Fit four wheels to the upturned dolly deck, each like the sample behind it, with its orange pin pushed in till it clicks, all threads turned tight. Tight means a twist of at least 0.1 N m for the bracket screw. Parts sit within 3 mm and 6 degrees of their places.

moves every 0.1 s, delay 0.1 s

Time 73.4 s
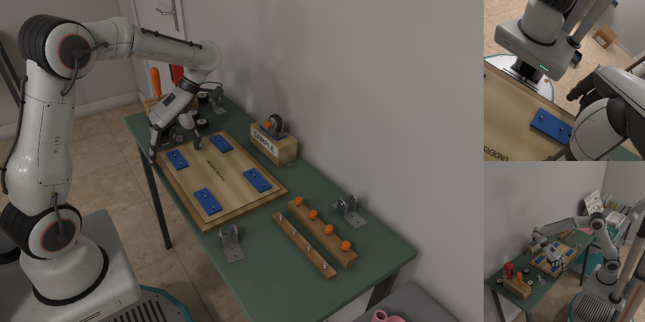C539 R447651453501600497414500449090t523492677i521645677m509562605r486557594l470556584e418550397

Rt499497499
hold
R500499498t500505501i500497501
R502498494t500511502i500491502
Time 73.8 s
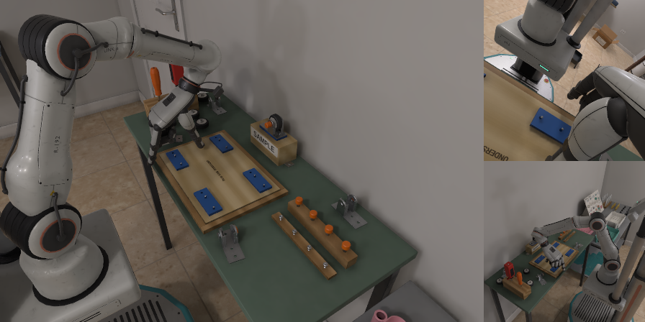C539 R447651453501600497414500449099t521484675i521647677m509562605r486557594l470556584e418550397

R505497489t500514501i500488501
R509496483501501500500i500488500
R512495477t500506500i500491499
R515494472500502500500i500489500
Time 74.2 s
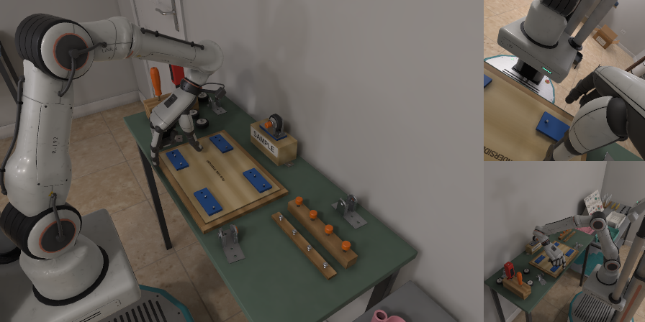C539 R449650449501600498414500450078t521498679i521633678m509562605r486557594l470556584e418548394

R517493469t500502498i500488500
R518493467500502500500t500508499i500487500
R518494467500503500500t500512500i500488500
R519495466499503500500t500513500i500490500
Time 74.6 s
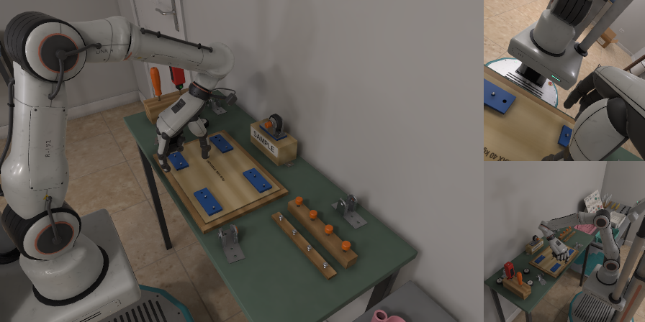C539 R457648436501600499412500452064t521504676i521618678m509562605r486557594l470556584e417546387

R518495467499502500500t500512500i500495500
R519495467499502500500t500511500i500497500
R518495467499503500500t500502500i500496500
R518496466499503500500t500509499i501487498m500500497r500500497l500500498
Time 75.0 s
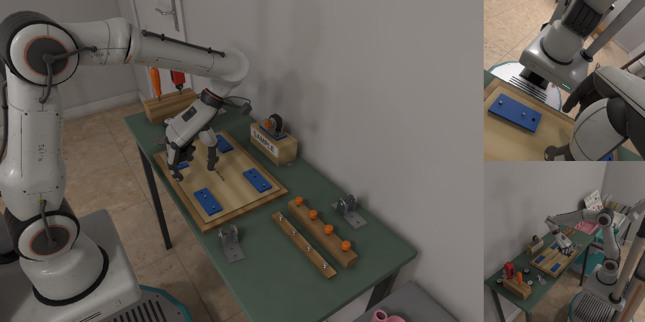C539 R466645422500600500410500456044t521520676i521609678m509562605r486557594l470556584e418545381

R519496466500502500500t500503500i500501500m500500501r499500500l500500501
R519495466500502500500t500507500i500497500m499500500r500500499l501500500
R518495467499503500500t500500501i500506501m500500502r500500501l500500501
R519496467499503499500t500499500i500503500
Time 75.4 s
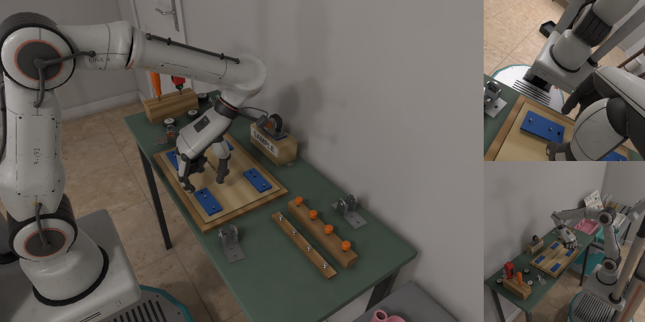C539 R475644407500600501409500459036t521526676i522605678m509562605r486557593l470556584e419544377

R519496467499502499500r500500501
R518495467499502500500t500499500
R518495468499502500500
R516496472
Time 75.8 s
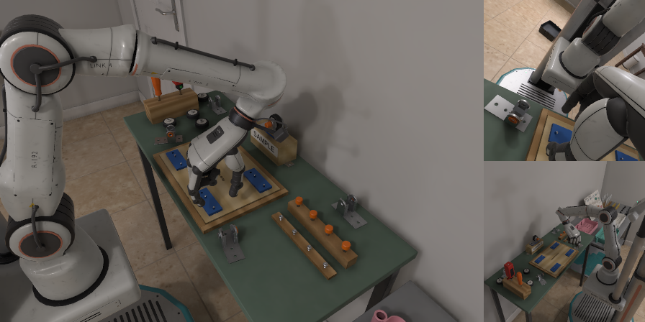C539 R483642393500600501407500463038t521525676i522608678m509562606r486557594l469556584e422544373

R513497476499501499500
R510498482
R507498487
R503498494500500500500
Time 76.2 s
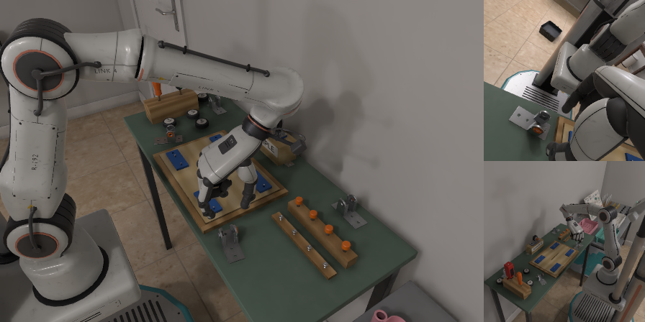C539 R490640382500600501406500465038t521525677i522608678m509562606r486557594l469556584e425545371

hold
hold
hold
hold
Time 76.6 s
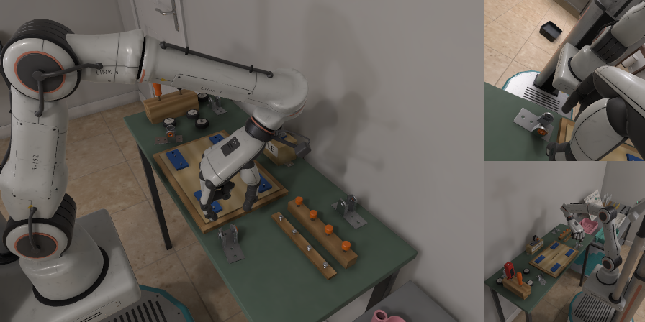C539 R491640381500600501406500465038t521525677i522608678m509562606r486557594l469556584e425545371

hold
R500500500
hold
R499500500
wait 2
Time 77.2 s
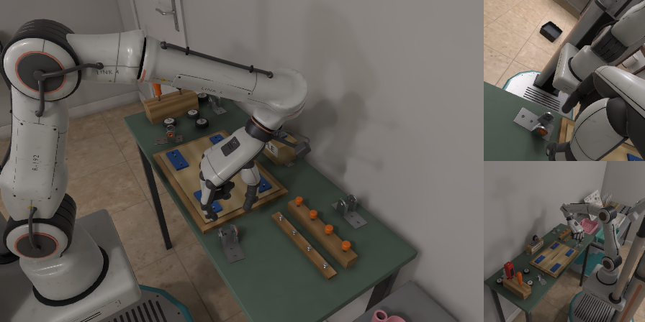C539 R491640381500600501406500465038t521525677i522608678m509562606r486557594l469556584e426545371

R498506494
R496515489
R495521488499500500500
R496523491
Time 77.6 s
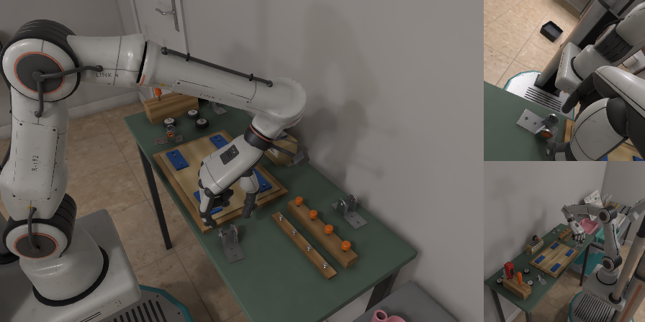C539 R490645378500600500406500465038t521525677i522608678m509562606r486557594l469556584e426545371

R497519495
R499512498
R499505499
hold
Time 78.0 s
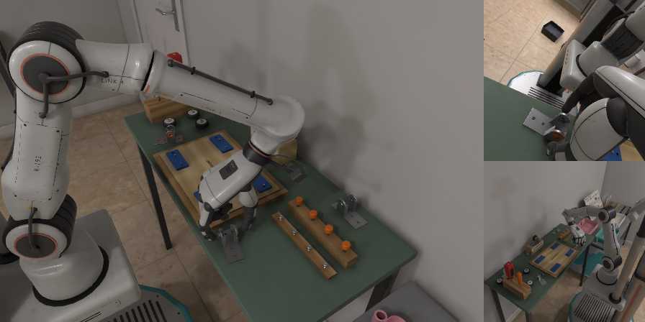C539 R489653376500600499406499465038t521525677i522608678m509562606r486557594l469556584e428546371

hold
Rt500504500i500498500
Rt500506500i500496500
hold
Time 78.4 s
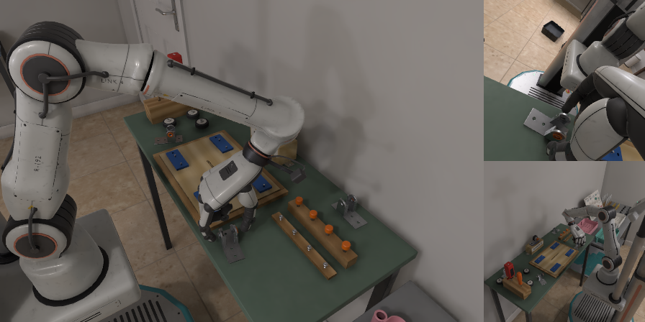C539 R489653376500600500406500465036t521527677i522607678m509562606r486557594l469556584e428546371

Rt500505500i500496500
Rt500504500i500496500
Rt500504500i500496500
Rt500504500i499496500
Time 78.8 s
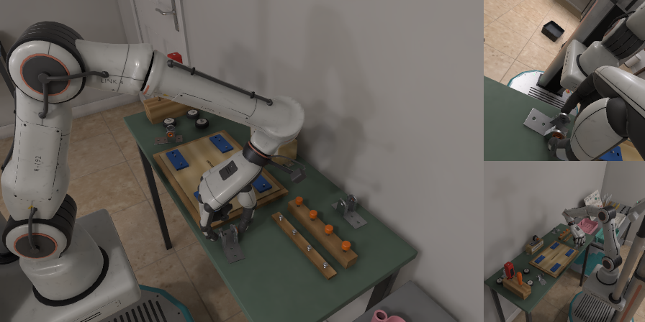C539 R489653376500600500406500465027t521533677i522602678m509562606r486557594l469556584e428546371

Rt500504500i499496500
Rt500504500i500496500
Rt500503499
Rt501513497i502487497m500500496r500500497l501500497
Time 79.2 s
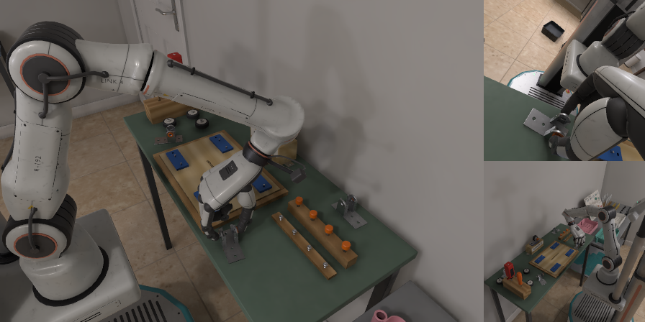C539 R489653376500600500406500465023t521536677i521599678m509562605r486557594l469556584e428546371

Rt502521494i503478494m500499495r500500496l501501496
Rt502523493i503476493m500500495r500500496
R500496500t502524494i503476494m500500495r500500496l501501496
R500492500m500500495r500500496
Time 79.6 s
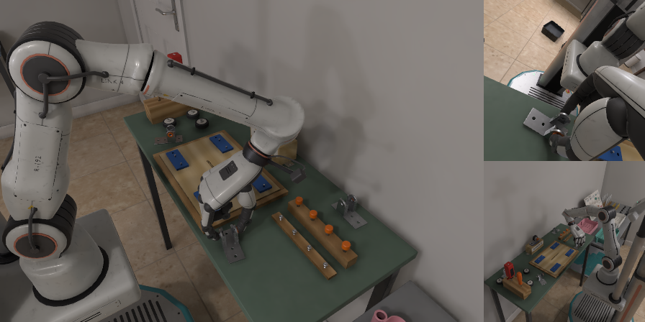C539 R489653376500600500406500465020t522538676i522598678m509561600r486557590l470557580e428546371

R500487500m500500496r500501496l501501497
R499485499i503476493m500500496r500501496l500501497
R499484500m500500496r500501496l500501497
R499486500m500500496r499501496l500501497
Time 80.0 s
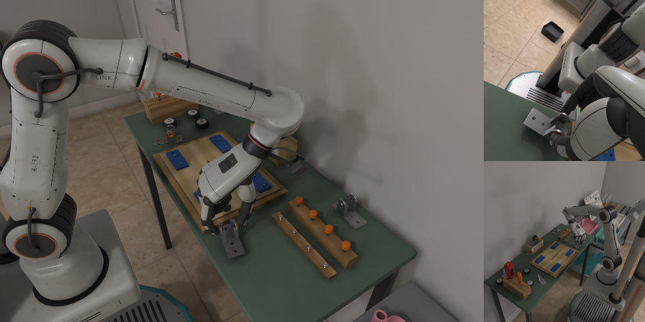C539 R489647376500600500406500465020t522538676i522598678m509562594r486558584l470558576e426545370

R500492500
Rm500502498r499501497l500501498
R499500499500500500500
Rm500502498r500502498
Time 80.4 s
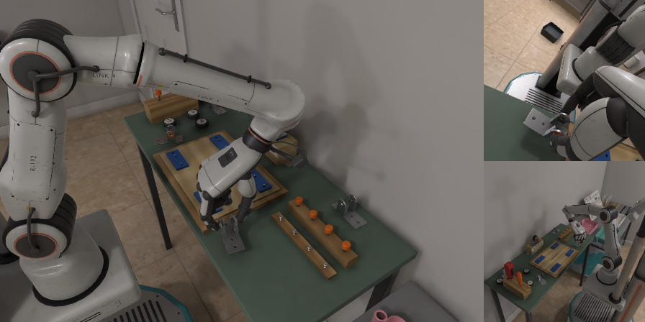C539 R490644376500600500406500465021t522538676i522598678m509563590r486559581l469559573e425545370

R500499500500499500500
R501498502500495500500
R502497505500489500500
R504496509500482500500
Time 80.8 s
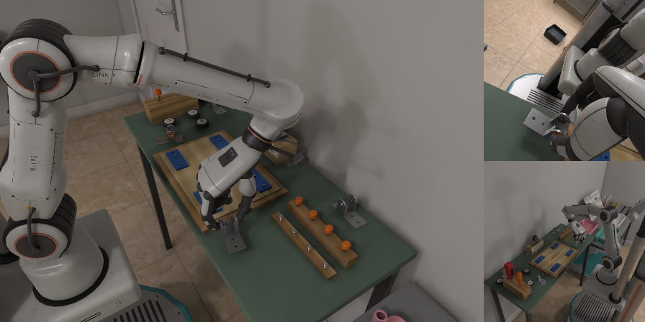C539 R490644377500600500408500460021t522538676i522598678m509564589r486560579l469559572e425545370

R506496511500477500500
R506496511500474500500
R505496510499472500500
R504495510499472500500
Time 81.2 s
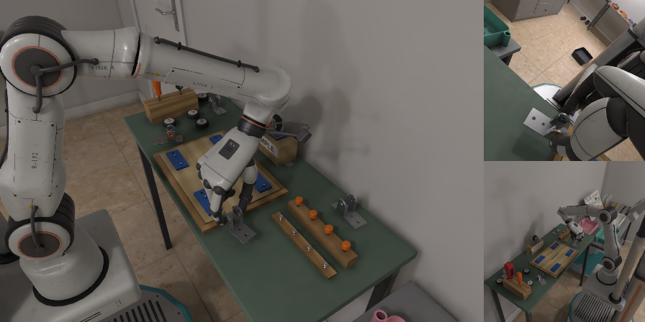C539 R492642382499600500429499430021t522538676i522598678m509564589r486560579l469559572e423545373

R505495510500472499500
R505496508500473499500
R504497508500473500500
R504496508500472500500
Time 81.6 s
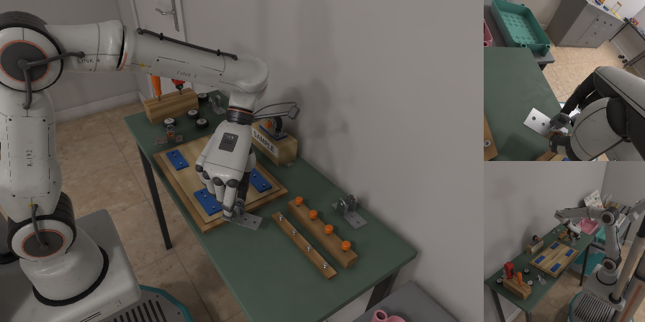C539 R495641386500600499465499406021t522538676i522598678m509564589r486560579l469559572e416543374

R504496508500472499500
R504496508500472499500
R504496508500473499500
R504497508500472499500
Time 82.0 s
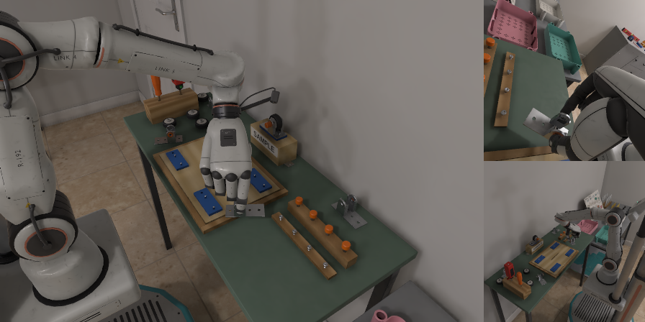C539 R497639390500600499508499400021t522538676i522598678m509564589r486560579l469559572e408541371

R504497508500472499500
R504496507500472499500
R504496507500472499500
R504497507501473499500
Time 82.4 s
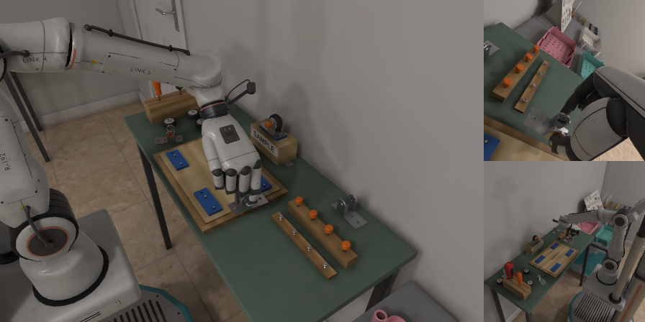C539 R498638394501600498550498413021t522538676i522598678m509564589r486560579l469559572e399540366

R504497508501472499500
R504497508501472499500
R504497507501472499500
R504498507501472499500
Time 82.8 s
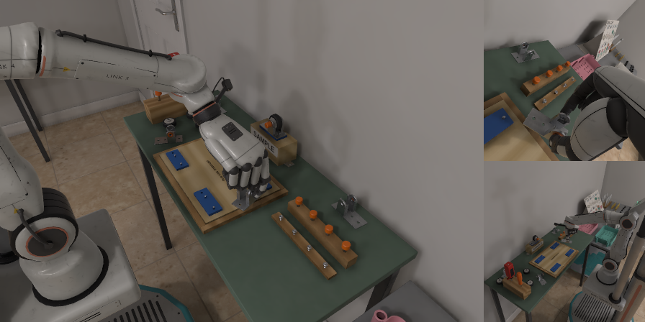C539 R500638398502600499582498443021t522538676i522598678m509564589r486560579l469559572e390540360

R504498508501473499500
R505497509501472499500
R505498508502473500500
R505498507502476500500
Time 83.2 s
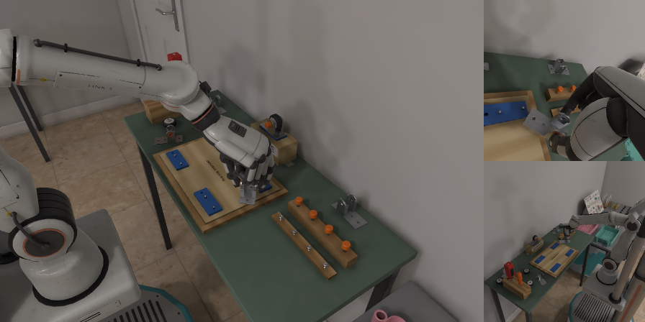C539 R502637402503600499598497482021t522538676i522598678m509564589r486560579l469559572e382540356

R505499507502478499500
R504499506502480499500
R504499505502483499500
R504499505502484500500
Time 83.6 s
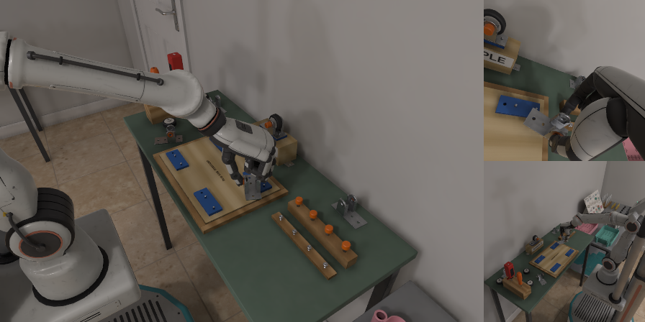C539 R504637405503600501599497516021t522538676i522598678m509564589r486560579l469559572e380541357

R504500506502485500500
R504502506501486500500
R503503505501487500500
R503504504502487500500
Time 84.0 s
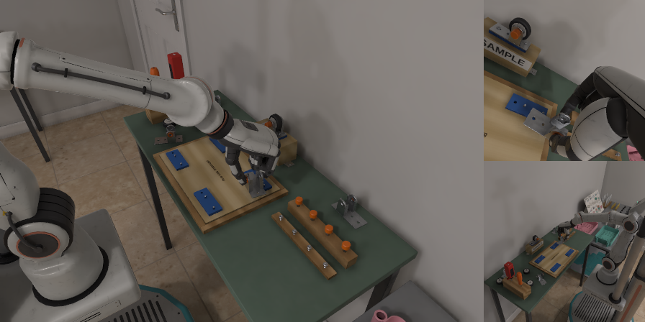C539 R506638408503600501592497538021t522538676i522598678m509564589r486560579l469559572e383540359

R502505502502489500500
R501507501502492500500
R501507501501495500500
R500505500
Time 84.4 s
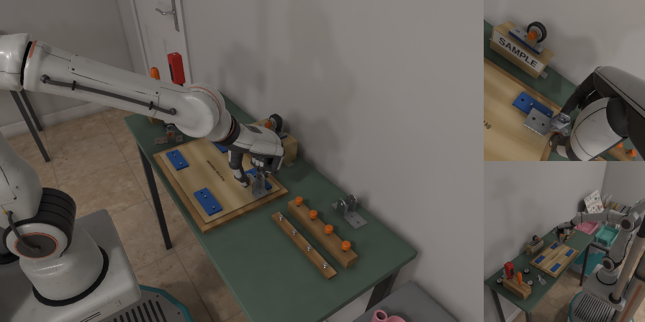C539 R506640409503600503585496552021t522538676i522598678m509564589r486560579l469559572e386540360

R500501499501500500500
hold
hold
R502499510
